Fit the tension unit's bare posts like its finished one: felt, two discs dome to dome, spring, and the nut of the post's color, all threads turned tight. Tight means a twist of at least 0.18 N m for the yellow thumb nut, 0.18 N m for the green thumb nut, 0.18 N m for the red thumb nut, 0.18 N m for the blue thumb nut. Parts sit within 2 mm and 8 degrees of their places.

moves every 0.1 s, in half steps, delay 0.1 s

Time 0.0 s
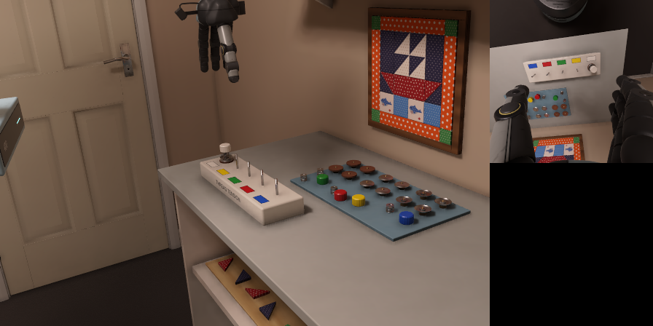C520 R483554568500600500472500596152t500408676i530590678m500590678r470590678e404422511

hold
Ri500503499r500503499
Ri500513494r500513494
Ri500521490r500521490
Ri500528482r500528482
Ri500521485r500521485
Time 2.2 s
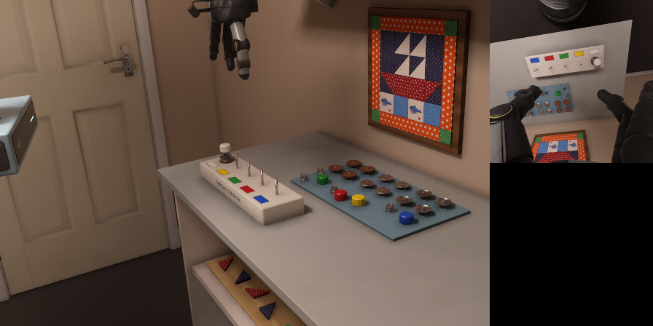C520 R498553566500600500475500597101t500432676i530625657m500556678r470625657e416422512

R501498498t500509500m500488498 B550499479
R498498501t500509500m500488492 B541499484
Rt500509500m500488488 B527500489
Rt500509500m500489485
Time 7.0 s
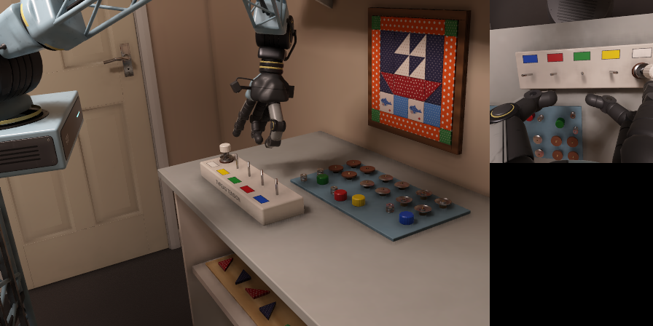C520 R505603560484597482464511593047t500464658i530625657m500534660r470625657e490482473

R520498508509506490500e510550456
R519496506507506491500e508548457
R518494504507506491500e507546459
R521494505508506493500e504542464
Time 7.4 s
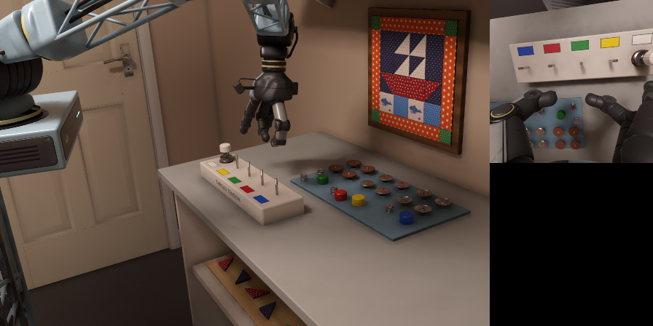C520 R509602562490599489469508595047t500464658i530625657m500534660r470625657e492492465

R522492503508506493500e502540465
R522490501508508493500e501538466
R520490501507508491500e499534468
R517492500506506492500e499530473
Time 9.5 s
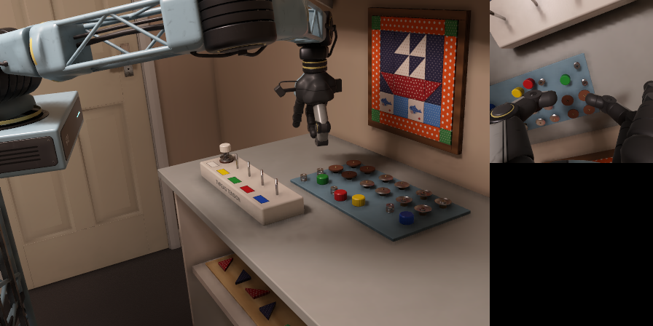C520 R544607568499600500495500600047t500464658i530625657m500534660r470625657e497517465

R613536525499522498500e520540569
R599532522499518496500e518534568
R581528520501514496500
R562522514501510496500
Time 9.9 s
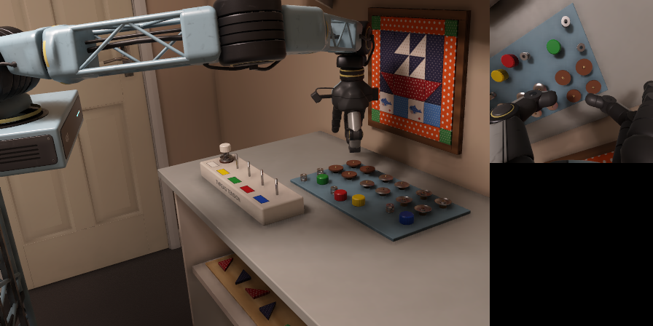C520 R565614573499600500509500600047t500464658i530625657m500534660r470625657e501524479

R544520510501506496500
R530512506
R516510503501502497500
R509508501
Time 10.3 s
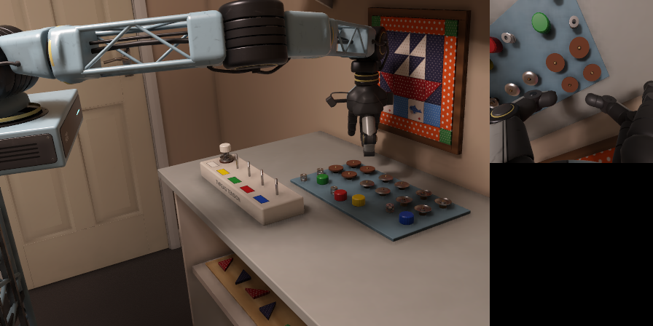C520 R572617574500600500512500599047t500464658i530625657m500534660r470625657e502527484

R504506501
hold
hold
hold
R500500500
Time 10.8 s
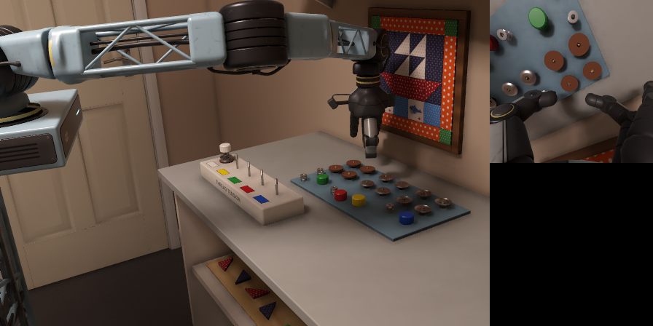C520 R572618574500600500512500599047t500464658i530625657m500534660r470625657e502527485

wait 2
R495520498
R492540496
R495548498
R497538499
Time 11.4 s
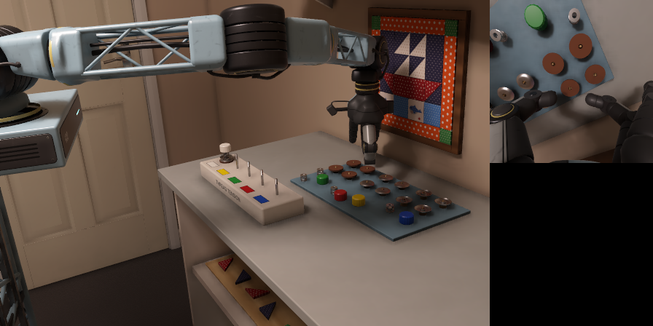C520 R571625574500600500512500599047t500464658i530625657m500534660r470625657e502530484

R500528500
R500518500e501518504
R500512500
hold
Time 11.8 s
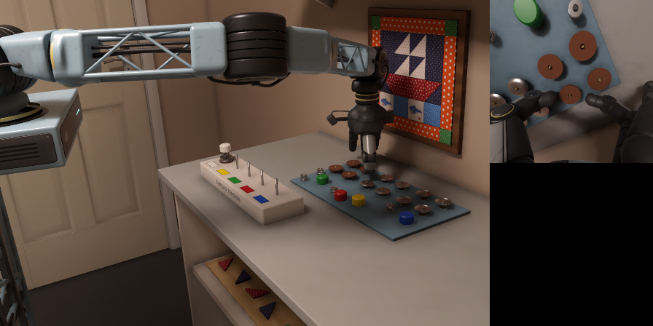C520 R571629574500600500512500599047t500464658i530625657m500534660r470625657e502533485

R500502500
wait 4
Rt500502500m500496500
Rt500504500m500495500
Rm500495500
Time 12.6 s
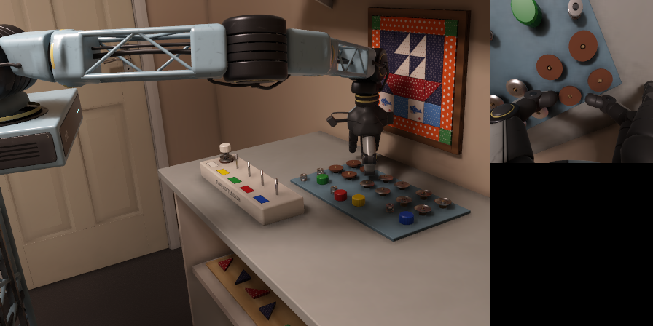C520 R571630574500600500512500599045t500464658i530625657m500533660r470625657e502533485

Rm500495500
Rt500505500m500495500
Rt500505500m500495500
Rt500505500m500495500
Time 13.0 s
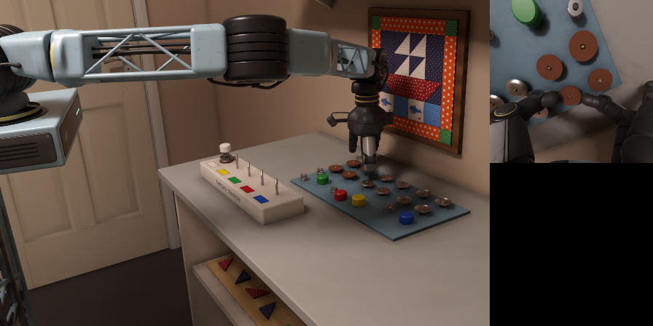C520 R571630574500600500512500599033t500469658i530625657m500526660r470625657e502533485

Rt500499500m500499500
Rt500500499i500499501m500497499r500499501
Rt500502498i500494505m500495497r500494505
R500500500i500493506r500493506
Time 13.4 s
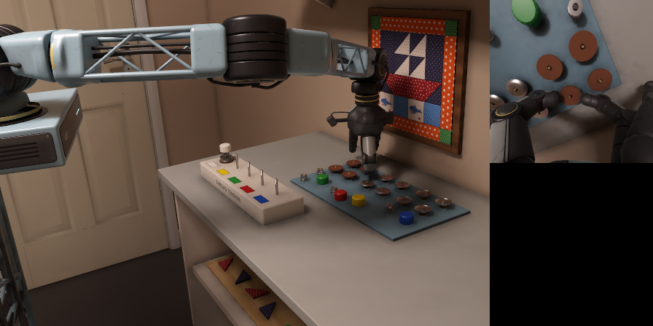C520 R571630574500600500512500599032t500470658i530623658m500525660r470623658e502533485

R500496500t500504498i500492506m500495498r500492506
R500492500i500492506m500494498r500492506
R500488500i500492506m500493498r500492506
R499476498t500505498i500492505r500492505
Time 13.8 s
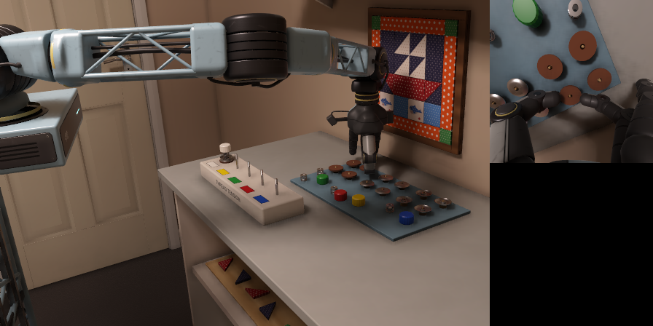C520 R571628574500600500512500599031t500470658i530614665m500525660r470614665e502532485

R497460499i500492505m500491497r500492505
R483444487500504500500t500506498i500492505r500492505e497468473
R457436469498512501500i500492505r500492505e491458444
R432436448499524503500i500492505r500492505e482450415
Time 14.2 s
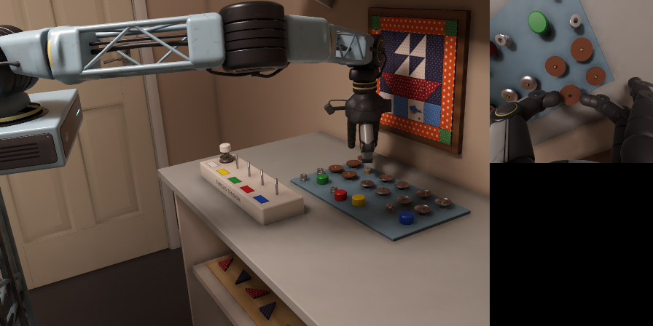C520 R567618571501600500516500599031t500470658i530604671m500524660r470604671e501525479

R415440435501534502500i500491504r500491504e474442399
R404452428501544502500e469448394
R399462426501550502500e464450398
R397470424501554502500e459454402
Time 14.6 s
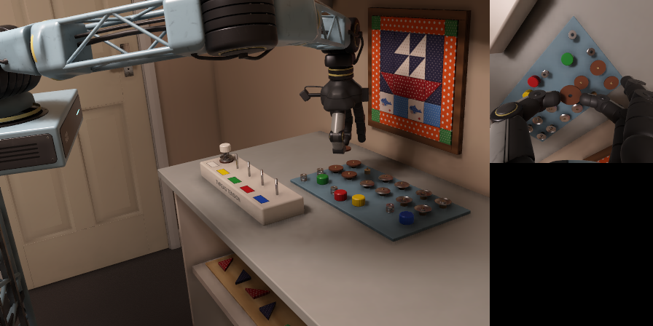C520 R548607557501600500544499590031t500470658i530596675m500524660r470596675e495513457

R396480423499556504500i500499501r500499501e454456406
R396488423499556504500e452462413
R398494424499552504500e449466416
R405500430501544502500e449472423
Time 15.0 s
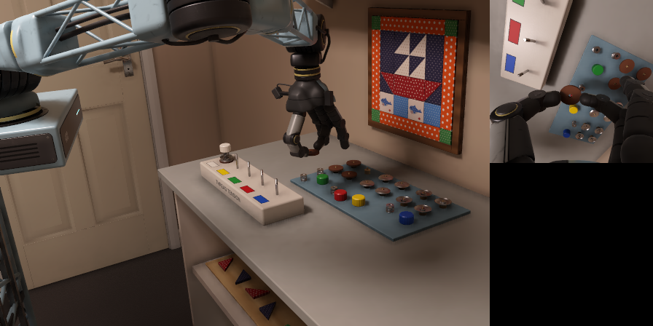C520 R526604541501600500575499566031t500470658i530595676m500524660r470595676e484504437

R419504440501534502500e454476436
R436508453499524503500e466488453
R454512466499516504500e476496468
R469516479499510503500e486502479
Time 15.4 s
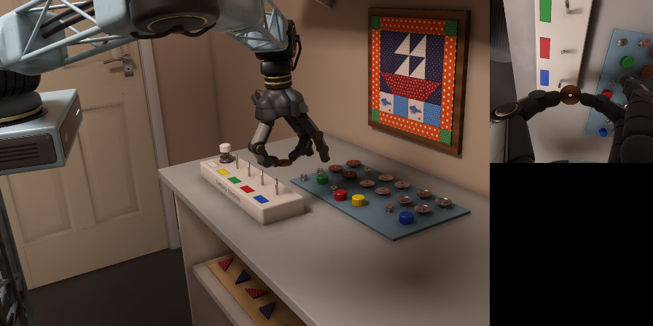C520 R512605530501600500587500550031t500470658i530595676m500524660r470595676e476501426

R483516487e494504489
R492514494501502502500
R497510499
hold
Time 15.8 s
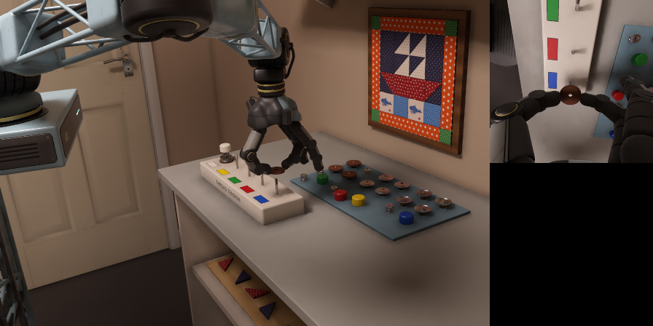C520 R510608528500600500588500548031t500470658i530595676m500524660r470595676e475502425

R500500500
hold
hold
hold
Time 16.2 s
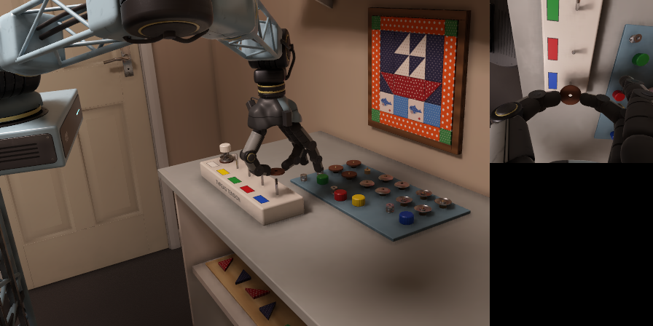C520 R510609528500600500588500548031t500470658i530595676m500524660r470595676e475502425

hold
R500502500
R500506500
R498508501
R498508501
R497510499
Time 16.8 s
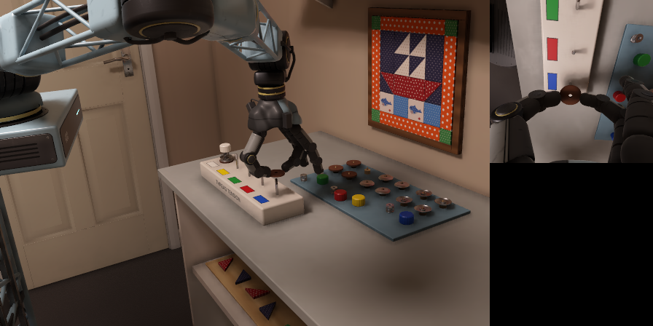C520 R510610529500600500588500548031t500470658i530595676m500524660r470595676e476503425

R499510498
R499508498
R500506500
R498504501
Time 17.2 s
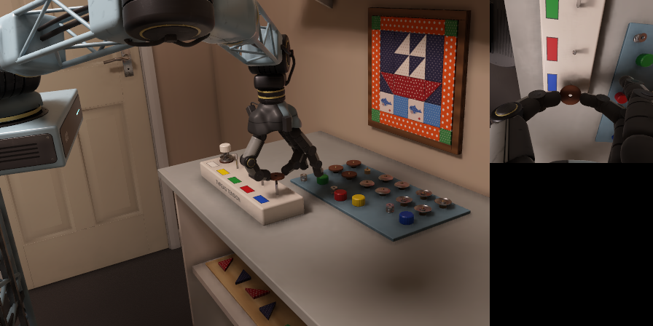C520 R509612528500600500588500548031t500470658i530595676m500524660r470595676e476503425

R500504500
hold
R500502500
R500502500
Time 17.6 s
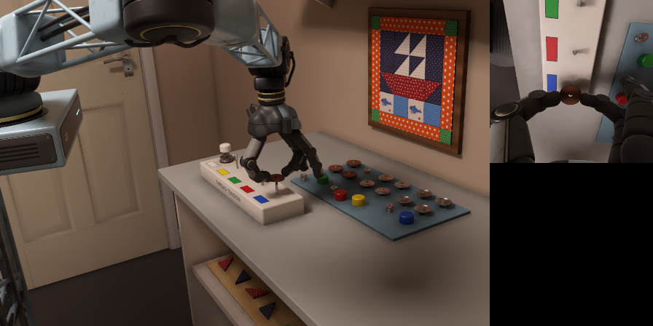C520 R509612528500600500588500548031t500470658i530595676m500524660r470595676e476504425

R500504500
hold
R498502501
R498504501
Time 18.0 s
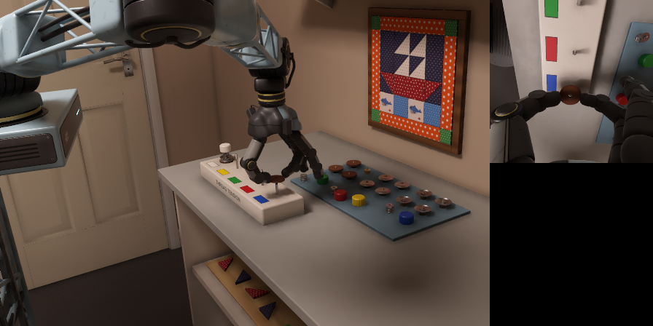C520 R509613528500600500588500548031t500470658i530595676m500524660r470595676e476504425

R500508500e502510499
R500510500e502512499
R500510500e503510501
R500510500
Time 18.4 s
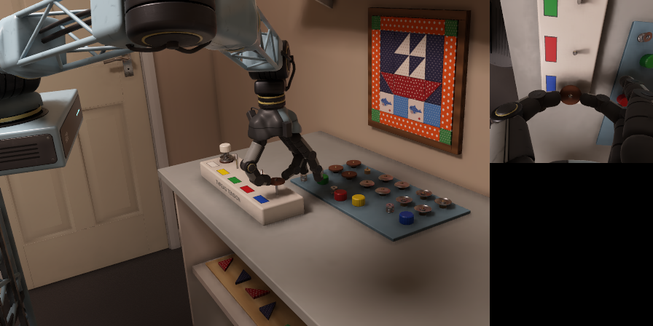C520 R509615528500600500588500548031t500470658i530595676m500524660r470595676e477506425

R500510500
R500510500
R500510500
R500510500
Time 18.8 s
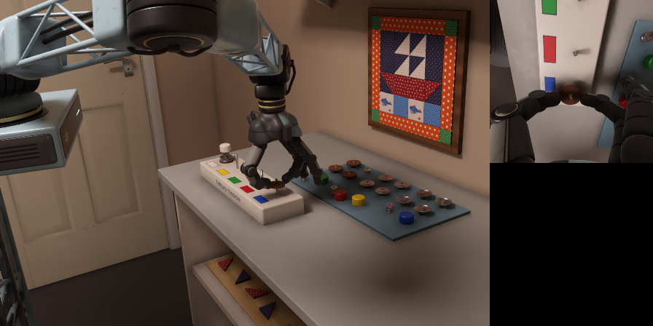C520 R509617528500600500588500548031t500470658i530595676m500524660r470595676e477507425

R500510500
R500510500
R500510500
R498510501
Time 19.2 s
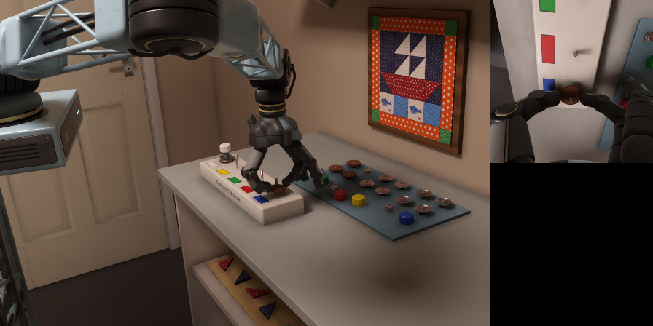C520 R509619528500600500588500548031t500470658i530595676m500524660r470595676e477508426

R498510501e502512499
R500510500
R500510500
R500508500
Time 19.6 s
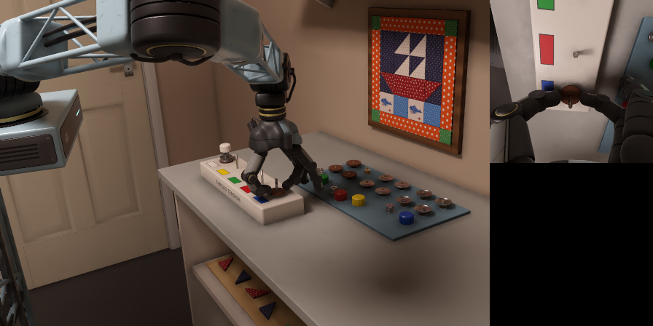C520 R509622528500600500588500548031t500470658i530595676m500524660r470595676e478510426

hold
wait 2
Rt500503499m500495498
R500498500t500501500m500499500
Rt500499500m500501500
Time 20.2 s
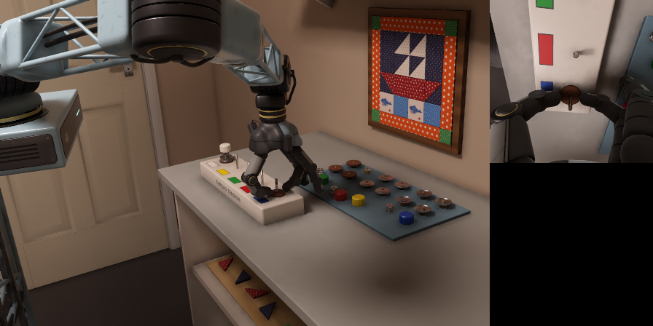C520 R509622528500600500588500548031t500470658i530595676m500524660r470595676e478510426

R500498500
Rt500498500m500502500
Rt500496500i500512494m500505500r500512494
R500496500t500493500i500519489m500508500r500519489
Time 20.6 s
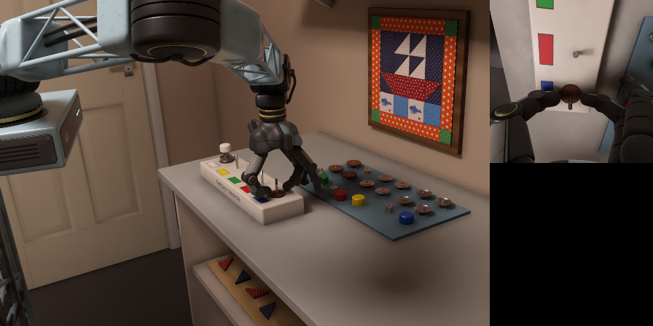C520 R509622528500600500588500548034t500469658i530596676m500526661r470596676e478510426

R500488500t500494500i500520488m500508500r500520488
R498468501t500497500i500516489r500516489e495484498
R501450502t500499500i500513491r500513491e490470497
R511436513500496500500i500509493r500509493e496464508
